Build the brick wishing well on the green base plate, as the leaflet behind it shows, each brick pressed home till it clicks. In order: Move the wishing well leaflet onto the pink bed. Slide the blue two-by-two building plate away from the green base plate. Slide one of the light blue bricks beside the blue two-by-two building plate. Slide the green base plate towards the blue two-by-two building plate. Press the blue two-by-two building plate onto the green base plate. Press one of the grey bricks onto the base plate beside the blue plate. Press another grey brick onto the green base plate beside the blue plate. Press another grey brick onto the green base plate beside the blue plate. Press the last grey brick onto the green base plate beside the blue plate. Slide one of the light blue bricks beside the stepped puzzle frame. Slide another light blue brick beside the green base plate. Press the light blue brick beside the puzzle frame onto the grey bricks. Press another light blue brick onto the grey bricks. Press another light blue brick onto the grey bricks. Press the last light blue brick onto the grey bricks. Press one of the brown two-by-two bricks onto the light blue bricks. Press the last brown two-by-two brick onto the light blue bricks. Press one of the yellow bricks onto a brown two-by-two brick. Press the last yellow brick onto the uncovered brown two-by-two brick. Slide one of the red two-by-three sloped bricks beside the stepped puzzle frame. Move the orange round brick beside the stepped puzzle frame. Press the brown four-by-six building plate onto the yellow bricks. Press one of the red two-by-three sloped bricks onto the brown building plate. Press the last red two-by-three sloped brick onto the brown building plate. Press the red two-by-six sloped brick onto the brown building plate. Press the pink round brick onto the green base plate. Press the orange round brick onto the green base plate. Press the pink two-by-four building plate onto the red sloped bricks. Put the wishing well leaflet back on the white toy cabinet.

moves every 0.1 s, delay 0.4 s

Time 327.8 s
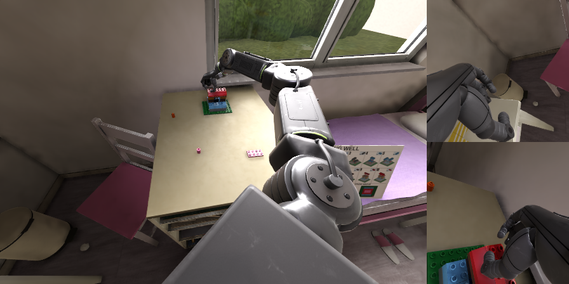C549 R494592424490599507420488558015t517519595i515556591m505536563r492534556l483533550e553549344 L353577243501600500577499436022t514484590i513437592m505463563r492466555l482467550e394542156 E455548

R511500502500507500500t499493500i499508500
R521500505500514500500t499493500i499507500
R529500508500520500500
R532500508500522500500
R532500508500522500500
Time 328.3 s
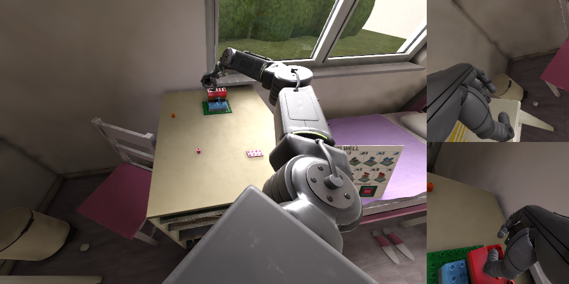C549 R494591424490599507420487559013t515522591i514557591m505536563r492534556l483533550e553549344 L353577243501600500577499436022t514484590i513437592m505463563r492466555l482467550e394542156 E455548

R530500508501521499500e512495496
R521502505501515499500
R511505502
R503508499
R501511498
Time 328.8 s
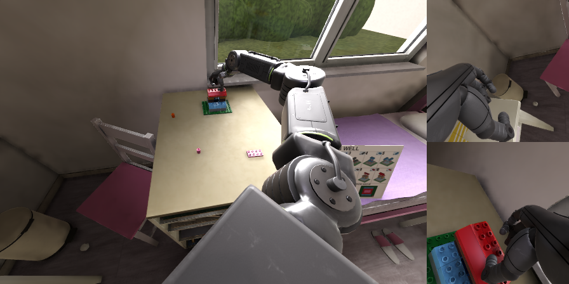C549 R504592427492599509436488575023t514515591i513564591m505536563r492534556l483533550e561548342 L353577243501600500577500436022t514484590i513437592m505463563r492466555l482467550e394542156 E455548

R501514497
R502517498
R502518499
R501517501499500500500
R501513503t503494503
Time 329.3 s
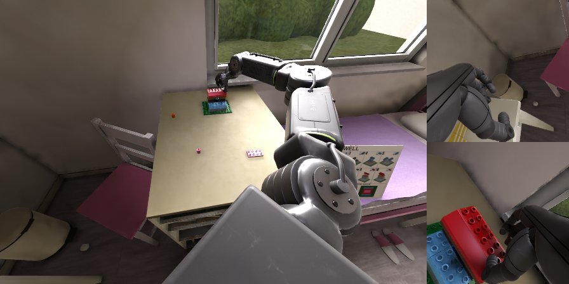C549 R511594429494599511449487585022t513515590i513564591m505536563r492534556l483533550e563547341 L353577243501600500577500436022t514484590i513437592m505463563r492466555l482467550e394542156 E455548

R501508504t504492504
R501504504
R500501504t505492504
R500500502t504492504
R501498501t504493503
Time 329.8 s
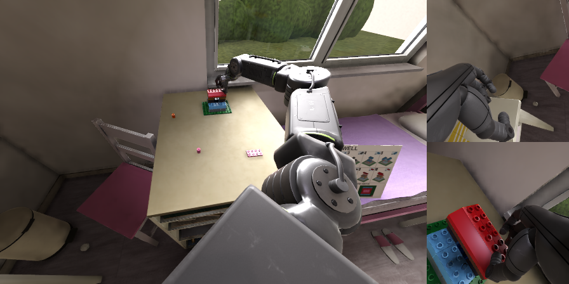C548 R511595430494599511449488585018t511520588i513564591m505536563r492534556l483533550e563548343 L353578243501600501577500436022t514484590i513437592m505463563r492466555l482467550e394542158 E455548

R501495500
R501493499
hold
R500495499t499502499
Rt497505498
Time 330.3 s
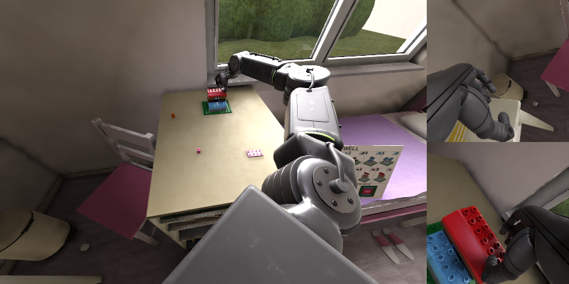C549 R510593429494599510449489585023t513514591i513564591m505536563r492534556l483533550e562547341 L353577243501600500577499436022t514484590i513437592m505463563r492466555l482467550e394542156 E455548

R500498499
hold
R500499497t499499500i499502500
R498496490500498500500i500502500
R495492480500496500500t500498500
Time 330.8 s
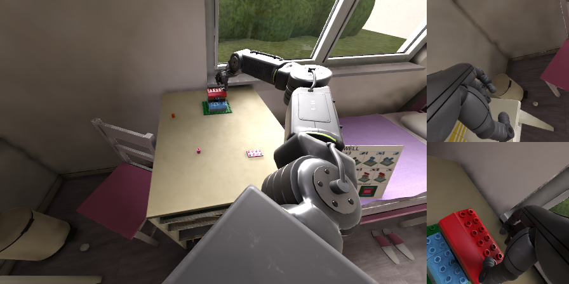C549 R511591429494599510449488585026t515512592i513564591m505536563r492534556l483533550e563547341 L353577243501600500577500436022t514484590i513437592m505463563r492466555l482467550e394542156 E455548

R491489465500492500500i500501500
R487489452499489500500
R484491443499485499500
R483494439498482499500
R482497438498479499500
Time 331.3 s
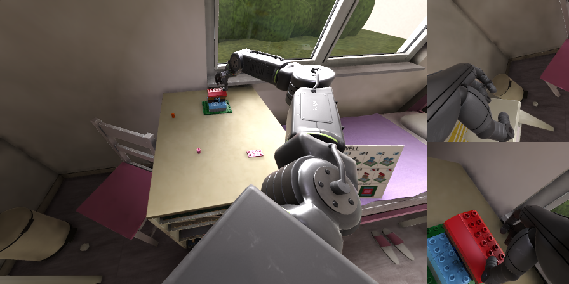C549 R510591427494599510447488584026t513513591i513566591m505536563r492534556l483533550e565547340 L353577243501600500577499436022t514484590i513437592m505463563r492466555l482467550e394542156 E455548

R482501437498477499500
R482504437498475498500
R482507437498474498500
R482509437498474498500
R482512438498474498500
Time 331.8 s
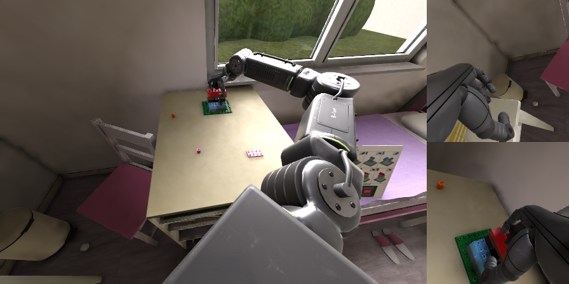C549 R503587404493599508430489571026t513512591i513566591m505536563r492534556l483533550e577550333 L353577243501600500577499436022t514484590i513437592m505463563r492466555l482467550e394542156 E455548

R483516439498475498500
R483520440498475498500
R483525442498476498500
R484530444498477498500
R485536449498480499500
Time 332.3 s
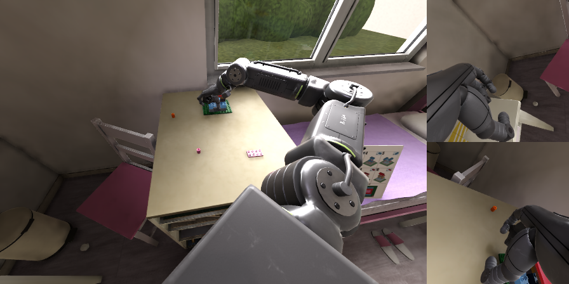C549 R495590378494600504409493541026t513512591i513566591m505536563r492534556l483533550e583553329 L353577243501600500577499436022t514484590i513437592m505463563r492466555l482467550e394542156 E455548

R487539455499483499500
R491536466499487499500
R494530476499491499500
R497518486
R499509493500498500500
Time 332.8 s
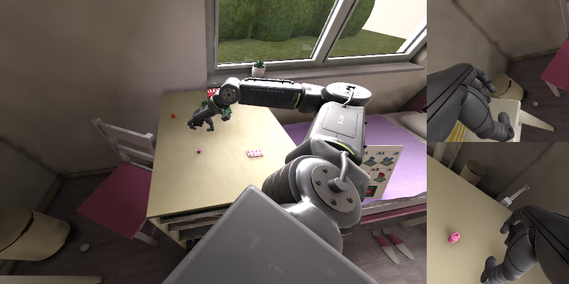C549 R488600356496600501401496511026t513512591i513566591m505536563r492534556l483533550e582553329 L353577243501600500577499436022t514484590i513437592m505463563r492466555l482467550e394542156 E455548

hold
hold
hold
hold
R501500500
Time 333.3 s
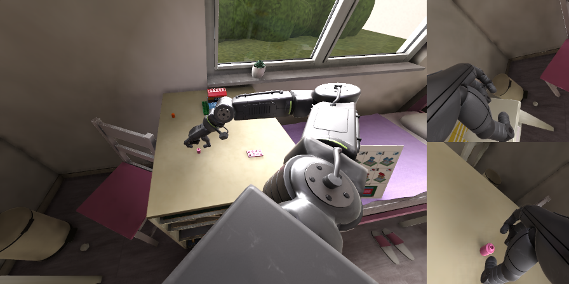C549 R485613344498600500400498495026t513512591i513566591m505536563r492534556l483533550e580554331 L353577243501600500577499436022t514484590i513437592m505463563r492466555l482467550e394542156 E455548

R501500501
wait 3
R500505499t500503500i500497500
R500509499t500505500i500495500
R500511499500500501500
R500508500i500495500
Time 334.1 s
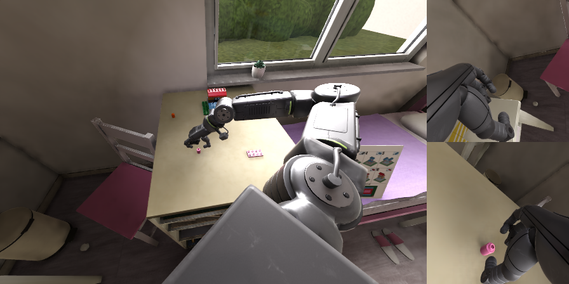C549 R485613344498600500400498495026t513512591i513566591m505536563r492534556l483533550e580554331 L353577243501600500577499436022t514484590i513437592m505463563r492466555l482467550e394542156 E455548

R501506499i500495500
Rt501501500i501495500
R501502499t501502500i501495500
Rt501504500i501495500
Rt500504500i500495500
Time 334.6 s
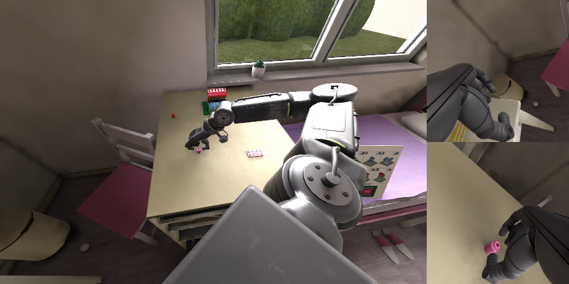C549 R484617344497600500400497495019t513517591i514561591m505536563r492534556l483533550e579555332 L353577243501600500577499436022t514484590i513437592m505463563r492466555l482467550e394542156 E455548

Rt500504500i500495500
Rt500504499i500495500
Rt500504499i500495500
Rt500504500i501495500
R502498500t500501499i500498498m500500499r500500499
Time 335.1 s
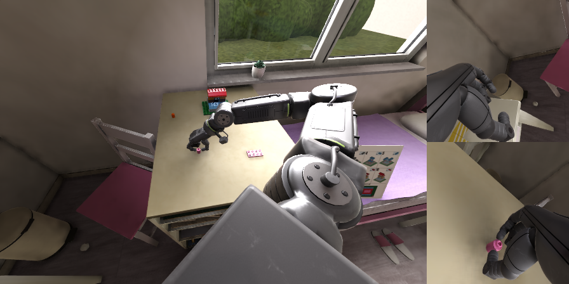C549 R484618344497600500400497495011t514521591i515552592m505536563r492534556l483533550e579555332 L353577243501600500577499436022t514484590i513437592m505463563r492466555l482467550e394542156 E455548

R508492500500502500500t500504498i501496497m500500498r500500498l500500498
R517485502500504500500t501507496i502493495m500500497r500500497
R532479509500511500500m500500497l500500498
R545477519500518500500t501508497i501491496m500500497r500500498l500500498
R552479531500525500500m500500497r500500498
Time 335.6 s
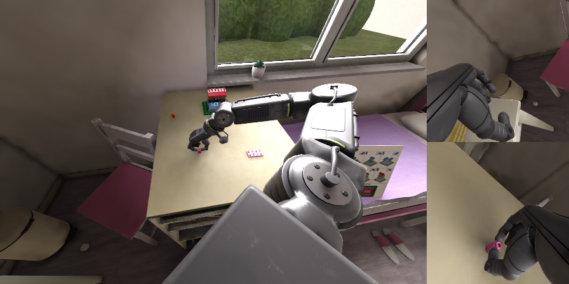C549 R485617344497600500400497495006t514524591i515549592m505536562r492534555l483533550e579555332 L353577243501600500577499436022t514484590i513437592m505463563r492466555l482467550e394542156 E455548

R552482540500530500500r500500498l501500498
R548486547500534499500i502491495m500500497r500500498e520506474
R545490552500536499500e513506482
R540493555500538500500m500500498r500500498l500500498
R537496558500539500500m500500498r500500498
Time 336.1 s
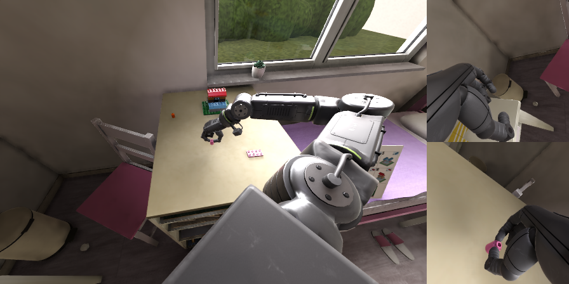C549 R500609351496600501402496518005t515525591i515549592m505536557r492534552l482533547e591556321 L353577243501600500577500436022t514484590i513437592m505463563r492466555l482467550e394542156 E455548

R533499560501539500500
R529501562501539499500
R524504565501538499500m500501499r499501499l500501499
R519507566501536499500
R511510567501532500500
